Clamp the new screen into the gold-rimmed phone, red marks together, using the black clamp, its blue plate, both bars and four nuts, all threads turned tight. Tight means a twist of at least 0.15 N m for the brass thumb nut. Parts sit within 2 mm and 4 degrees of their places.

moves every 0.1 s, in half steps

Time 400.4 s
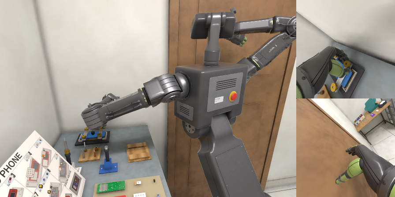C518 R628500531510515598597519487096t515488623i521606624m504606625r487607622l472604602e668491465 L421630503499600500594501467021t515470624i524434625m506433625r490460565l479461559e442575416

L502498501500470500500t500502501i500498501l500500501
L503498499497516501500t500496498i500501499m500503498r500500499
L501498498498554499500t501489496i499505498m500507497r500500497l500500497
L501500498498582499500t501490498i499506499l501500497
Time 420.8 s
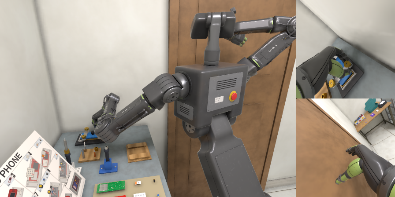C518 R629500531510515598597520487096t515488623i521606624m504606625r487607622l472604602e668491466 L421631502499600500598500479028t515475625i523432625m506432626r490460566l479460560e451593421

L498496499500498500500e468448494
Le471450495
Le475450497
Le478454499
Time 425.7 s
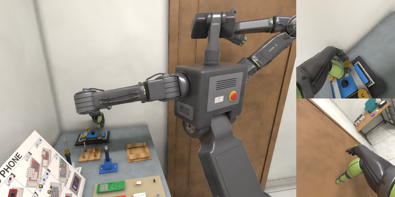C518 R628500531510515598597519487096t515488623i521606624m504606625r487607622l472604602e668490466 L420631502499600499506499400032t515477624i524430625m506429625r490459563l478460558e439557411

L502498501502444501500r500500502
L502498501500444500500r500500502
L502498501500440500500r500500502e503514495
L501498503500430500500e504534500
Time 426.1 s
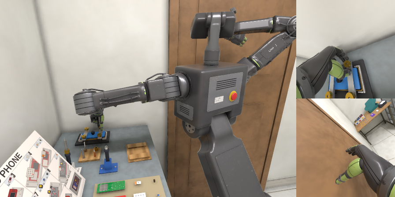C518 R628500531510515598597519487096t515488623i521606624m504606625r487607622l472604602e668490466 L421631502499600499541500409032t515477624i524430625m506429625r490460565l478461559e439557409

L501498503501422503500t500498500i500502500m500502500
L499496502501414503500t500497500i500501500m500502499
L499496502502408501500t501490498i499504499m500505498r500500498l501500498
L501498503500418500500t500499500i499500500m500501500r500501500l501500500
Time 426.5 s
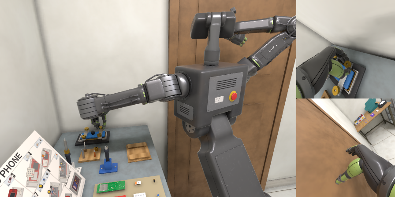C518 R628500530510515598597520487096t515488623i521606624m504606625r487607622l472604602e668490466 L421631502500600500587500450026t515473624i524432625m506432624r490460565l478461559e439564415

L502500501499436502500t500495499i500503500m500503500r500500499l501500500
L502498501497464501500t501490498i500505499m500505499r500500497l500500498
Lt500503501i500499501m500499501r500500501l500500501
L499498502500498500500
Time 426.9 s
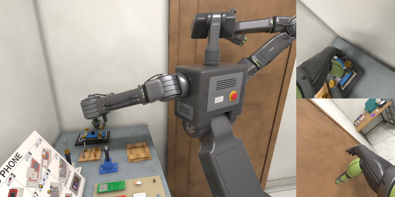C518 R629500531510515598597520487096t515488623i521606624m504606625r487607622l472604602e668491466 L421631502499600499598500479024t515472624i523433625m506434625r490460565l479461558e440567422

Lt500506501m501496501
Lt500502501
Lt500501500
Lt500499500
hold
Lt500494500i500507500m500505500
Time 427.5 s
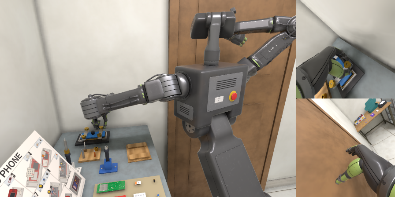C518 R629500531510515598597519487096t515488623i521606624m504606625r487607622l472604602e668491466 L421631502499600499598500479029t515475625i523431626m507431625r490460566l479461560e440567422

L501498498500498500500t500494500
Lt500494500i500507500m500506500
Lt500496499i500504499m499501500
L502498501500506500500t501487496i499508497m499505498r500500498l500500498
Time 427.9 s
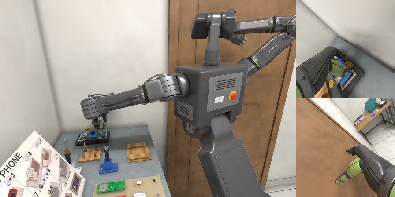C518 R629500531510515598597519487096t515488623i521606624m504606625r487607622l472604602e668491466 L421631502499600499598500480020t515472625i524436627m507436626r490460566l479461560e440567422

L502500501500520500500t502478492i498512495m499509495r500500497
L503498499500536500500t503477491i498514495r500500497l501500497
L503498499500552500500t503476491i498515495m500509496r500500497
L502498501500560500500r500500497l501499498
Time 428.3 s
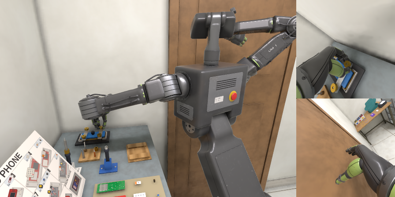C518 R628500531510515598597519487096t515488623i521606624m504606625r487607622l472604602e668491466 L421631502499600499590500456017t517469624i524436626m506438624r490460562l479461556e439565416

L500496500502550501500t500477492r500500497l500500498
L502496501503534499500t498477492i497516495r500500497l500500498
L502498501501518498500
L501498503500506500500t496477491r500499497l500499498
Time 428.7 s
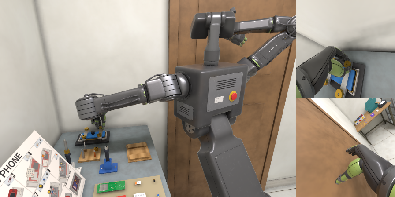C518 R628500530510515598597519487096t515488623i521606624m504606625r487607622l472604602e668491466 L421631502499600500574501433016t519469624i524436626m506439624r490460559l479460554e439563411

hold
Lt495477491m500507497l500499498
hold
Lr500499499l500499499
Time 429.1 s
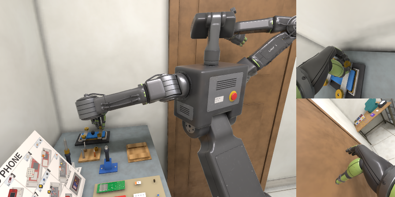C518 R628500531510515598597519487096t515488623i521606624m504606625r487607622l472604602e668491466 L421631502499600500574501433016t518469624i524437626m505439624r490459557l478459552e439563411

L502498501500508500500
L502498501500530500500
L502498501498540499500t496477491r500498499
L502498501500526500500
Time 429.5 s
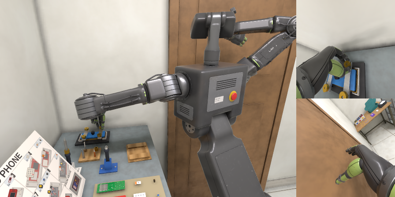C518 R628500531510515598597519487096t515488623i521606624m504606625r487607622l472604602e668491466 L421631502499600500560500420016t517469624i524437626m505439624r490457556l478458551e440562409

hold
hold
Lt495477491i497516494
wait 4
L502496501500488500500t496486495i499510497m501505498
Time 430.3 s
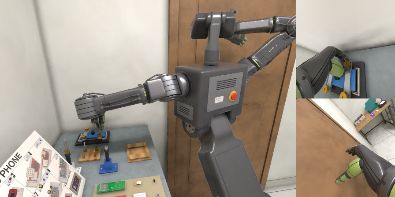C518 R628500531510515598597519487096t515488623i521606624m504606625r487607622l472604602e668491466 L421631502499600500560501420016t516469624i524437626m505438624r490457556l478458551e440561409

L502496501500472500500t499498500i500502500m500501500
L502498501500454500500t501502500i500498500m500499500e498506523
L504498500500444500500t501503500i499496500m499497500
L504498500499450502500t501503500i499496500m500496500
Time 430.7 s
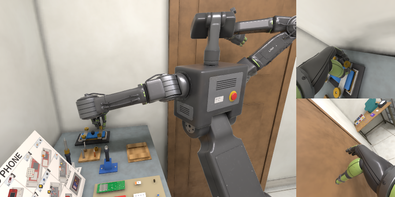C518 R628500531510515598597519487096t515488623i521606624m504606625r487607622l472604602e668491466 L421631502499600500584501446023t516472624i524433626m505435625r490457556l478458551e439563413

L502498501499462502500t499495499i499505499m501501500r500503510l501503508
L500498500500476500500t500486497i499511498m501507499r500503508l501502507
L500498500498488499500t501478493i499514496m500511496r500501503l501500502
Lt502475491i498515495m500512495r500500497l501499498
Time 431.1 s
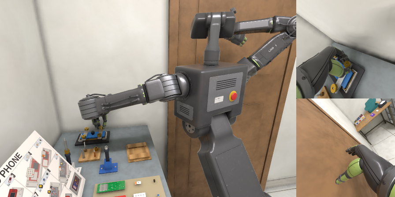C518 R628500531510515598597519487096t515488623i521606624m504606625r487607622l472604602e668491466 L421631502499600500591500459018t516469624i524436626m506436625r490460563l479460557e439565417

L500498500500502500500
L501496498500514500500r500500497l500500498
L503498499500530500500l500500498
L502498501500548500500r499499497l500500498
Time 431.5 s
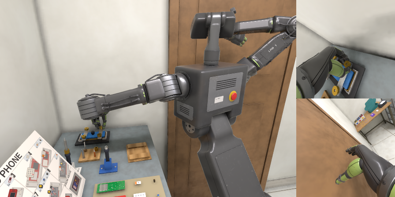C518 R628500531510515598597519487096t515488623i521606624m504606625r487607622l472604602e668491466 L421631502499600499584500446017t518469624i524436626m506437624r491460559l479460554e439564415

L502498501500560500500
L503498499500556500500t498476491m500509496l500499498
L501498498502540501500
L502498501502522501500r500499499
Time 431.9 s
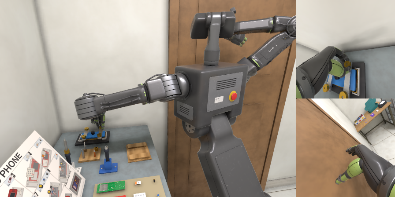C518 R628500531510515598597519487096t515488623i521606624m504606625r487607622l472604602e668491466 L421631502499600500560501420017t519469624i524436626m506438624r490459557l478459552e440561409

L502498501500508500500
hold
Lt496477491r500498499l500499499
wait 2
L504498502498524499500
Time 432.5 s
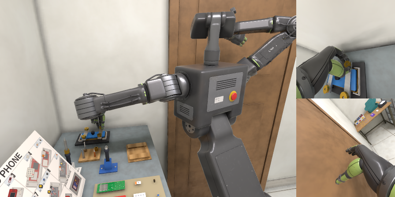C518 R628500531510515598597519487096t515488623i521606624m504606625r487607622l472604602e668491466 L421631502499600500559501420017t519469624i524436626m506438624r490457556l478458551e440561409

L504498502498544499500
L504498502500534500500
Lt494477491m500508497
L504498500
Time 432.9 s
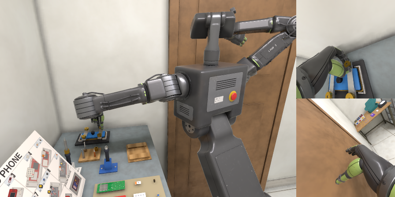C518 R628499530510515598597519487096t515488623i521606624m504606625r487607622l472604602e668491466 L420631502499600500541500409016t521469624i523436626m506438624r490457556l478458550e440560408

R504500502
Lt492477491
hold
L504498500500500500500t495483494i499512496m500506498
L504498500500488500500t498494498i500504499m500502499
L504498500500472500500t500501500i500499500m500499500
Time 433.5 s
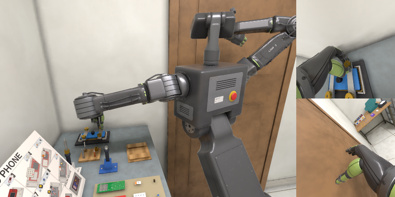C518 R628500531510515598597519487096t515488623i521606624m504606625r487607622l472604602e668490466 L421631502499600500545501411017t520469624i524435626m506438624r490457556l478458550e440560408

L504498502500454500500t500503500i499497500m500497500e499504513
L504498502500442500500t500504500i499497500m500497500
L504498502500448500500
L502498501500460500500t495497501i501507500m501499501r500503511l501503509
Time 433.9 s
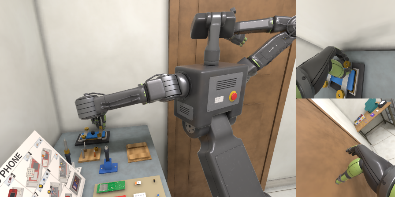C518 R628500531510515598597519487096t515488623i521606624m504606625r487607622l472604602e668490466 L421631502500600500573500432025t520473624i523432626m506434625r490457556l478458550e439562411

L500498500499476502500t495497501m501499501
L500498500499488502500t496496500i500506499r500502508
Lt499495498i499506498m500502499
L501498498500502500500t501483495i498510497m499508497r500500498l500500499
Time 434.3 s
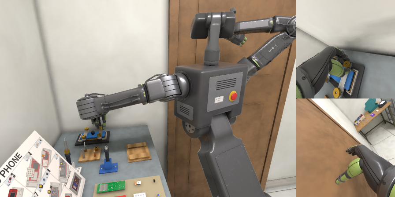C518 R628500531510515598597519487096t515488623i521606624m504606625r487607622l472604602e668490466 L421631502499600500581501441021t516471625i524436626m506433625r490460566l479461559e439563413

L501498498500520500500t503474490i497516495m499513495r500500497l501500497
L499498497500538500500t503479493i498513496m500509497r500500497
L499498497500556500500t503478492i498514495m500509497r500500497l501499497
L501498498500570500500t502475490i497516494m500509496r500500497e499474479
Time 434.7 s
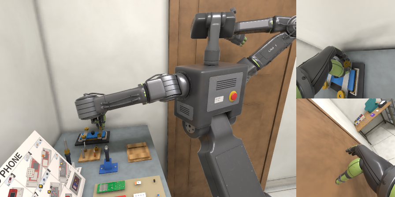C518 R628500531510515598597519487096t515488623i521606624m504606625r487607622l472604602e668490466 L421631502499600500563500423017t519468624i525437626m506437624r490460563l479461556e439562409

L503498499500568500500t500473489i496518493m500510496r500500497l500500498
L502498501500558500500t497474489r500500497l500500498
L504498502500540500500t495475490i497520493l500500498
L504496502500520500500t493475490m500508497r500499497l500499498
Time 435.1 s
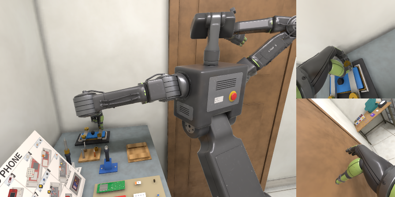C518 R628500531510515598597519487096t515488623i521606624m504606625r487607622l472604602e668491466 L420631502499600500529500404015t524467623i523436626m505438624r490460559l479460554e439559408

L503496499500506500500
Lt493476490i498515494l500499499
Lt493478491i498513495r499499499l500499499
Lt492479492m501509496
Lt492480492i498512496r500499499
Lt496490497i499506498m500505498
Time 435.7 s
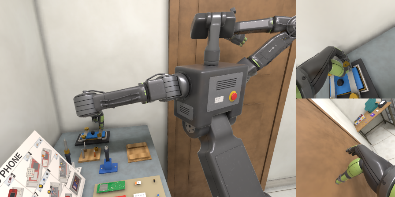C518 R628500531510515598597520487096t515488623i521606624m504606625r487607622l472604602e668491466 L421631502499600500524500403014t521467624i524439625m506436625r490458556l478459551e439559408

L496496498t501500500i500501500m499501500r500501500
L497486496t500502500i500498500m499498500
L499470497t500504500i500496500m500496500
L502460486500486500500t497506500i499494499m500494500r500500502l500501501
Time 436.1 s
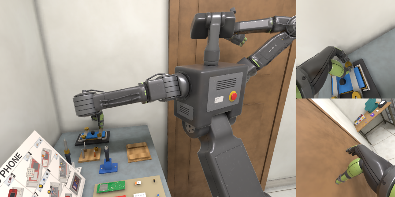C518 R628500531510515598597519487096t515488623i521606624m504606625r487607622l472604602e668491466 L421627502499600500525501403022t521470624i525435626m505433625r490459557l478459551e439558407

L506462463500464500500t496506500i499494499m501496500r500500503l501503503
L511470448500444500500t495505500r500499505l500502505
L513480444500434500500i500498500m501500500r500500506
L510488445500430500500l500500502
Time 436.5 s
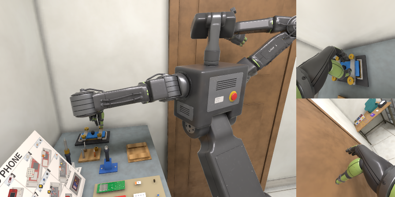C518 R628500530510515598597520487096t515488623i521606624m504606625r487607622l472604602e668491466 L423622490499600500563500422032t516476624i524429625m506429625r490459563l478461556e441554398

L509494447500430500500r500501503l501500502
L508502451500438500500t499500500r500500502
L508510455500450500500l500500502
L507516466500466500500r500500501l500500502
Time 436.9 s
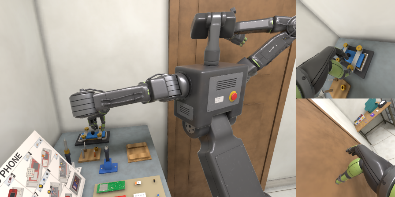C518 R628500530510515598597519487096t515488623i521606624m504606625r487607622l472604602e668491466 L424623480499600500589501454032t515476624i524429625m506430625r490459566l479461558e442553395

L504520482
L503516495498496499500
hold
hold
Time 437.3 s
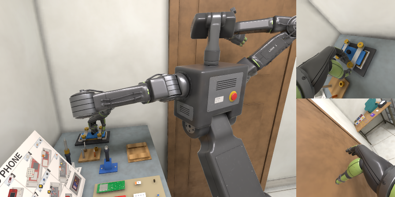C518 R628500530510515598597519487096t515488623i521606624m504606625r487607622l472604602e668491466 L425626478499600500591501458032t515476624i524429625m506430625r490460566l479461559e442554395

hold
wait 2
L500510504t500498500m500501500
L499520506t500491499i499504500m500504499r500500498l500500499
L500522504t500497500i500501500m500502500r499500500l501500500
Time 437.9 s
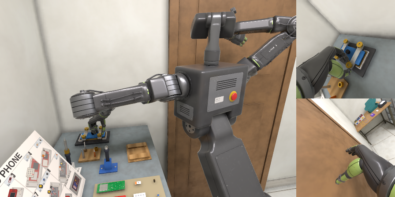C518 R628500530510515598597520487096t515488623i521606624m504606625r487607622l472604602e668491466 L424628479499600500591501458028t515473624i524430625m506431625r490460565l478461559e442555396

L499516502t501491498i499505499m500505499r500500498l500499498
L500508500t500505501i500499501m500498501r500500501l500500501
L500502500t500505501i500499501
Lt499506501
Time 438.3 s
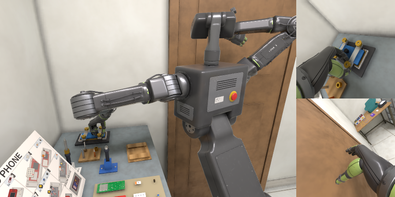C518 R629500530510515598597520487096t515488623i521606624m504606625r487607622l472604602e668491466 L424630479499600500591500458026t515473624i523432625m506432625r490460565l478461559e442555396

Lt500502500m500499500
Lt500494500i500506500m500505500
Lt500494500
Lt500495500i500507500m500505500
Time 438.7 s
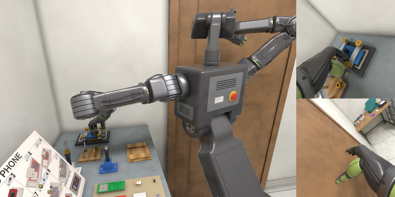C518 R628500530510515598597520487096t515488623i521606624m504606625r487607622l472604602e668491466 L424631479499600500591500458022t515472625i524435626m506435626r490460566l478461560e442555396

Lt500500499i500502500m500505500
Lt501493498i500505498m500503498r500500499l501500499
Lt501486496i499508497m500505497r500500497l501500497
L502498501500504500500t501483496i499509497m500505497
L502498501500522500500t501487497i499506498m500504499r500500497l501500497
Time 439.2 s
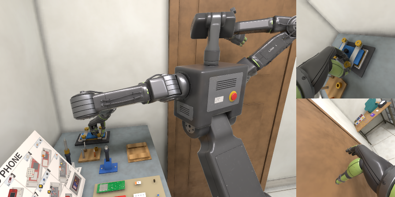C518 R628500531510515598597519487096t515488623i521606624m504606625r487607622l472604602e668491466 L424631479499600500589500455018t515470624i524437625m506437625r490460563l479461557e442555396

L502498501500542500500r500500497
L499498502500560500500i498507498r500500497l501500498
L502498501498574499500r500500497l500500498
L502498501500572500500
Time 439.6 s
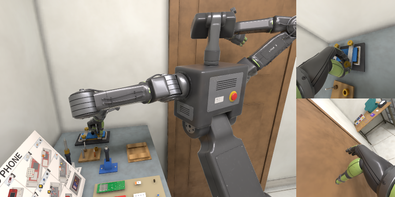C518 R628500530510515598597519487096t515488623i521606624m504606625r487607622l472604602e668491466 L424631479499600499559500420018t516470624i524437626m506437625r490460560l479461554e444552390

L501500503500562500500t500487496i499509497m500505497r500499497l500499498
L502500501500556500500t499489497i499508498m500504498l500499498
L502498501500552500500t498488496
L502498501500552500500t497486495i499509497m500505498r500499499l500499499
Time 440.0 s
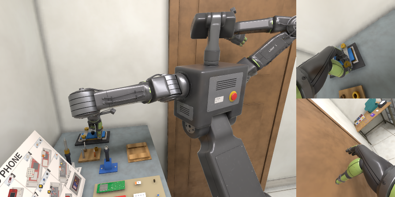C518 R628500530510515598597519487096t515488623i521606624m504606625r487607622l472604602e668491466 L424631479499600500523500403018t518470624i524436626m506437624r490459557l479460552e444551388

L501498503500552500500t497485495i499510497m500506498
L503498504500552500500t497484495i498511497r499499499l500499499
L503498504500554500500r499499499l500499499
L503498504501564498500
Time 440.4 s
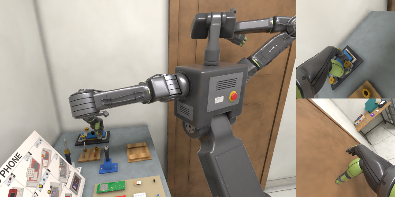C518 R628499530510515598597519487096t515488623i521606624m504606625r487607622l472604602e668491466 L424631479499600500484500401017t518470624i523437626m506438624r490458556l478458551e443552391

L503498504501576498500e485516542
L503498504500584500500
L501498503502594501500t495484495r500499499
L504498502502600501500
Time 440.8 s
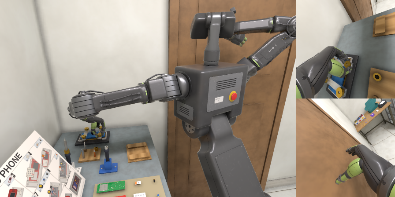C518 R628500530510515598597519487096t515488623i521606624m504606625r487607622l472604602e668491466 L424631479500600501435500424017t519470624i523436626m506439624r490458556l478458551e440557402

L504498502500602500500t493483494i499511496m500504498
L501498503500600500500
L501498503499602502500e498514598
L503498499497594501500t499484495i499512496m501502499
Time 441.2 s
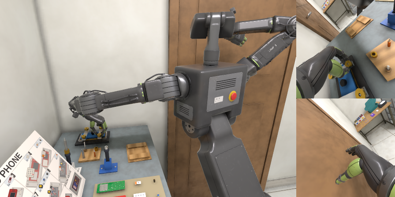C518 R628500531510515598597519487096t515488623i521606624m504606625r487607622l472604602e668491466 L424631480501600502400501498014t511468623i524435626m506441623r490457556l478458551e439562422

L502498496497574501500t503485496i498515496m501501500
L501498494497550501500
L499498493499524502500t506488497i497516495m500501500
Li498515495m499504499
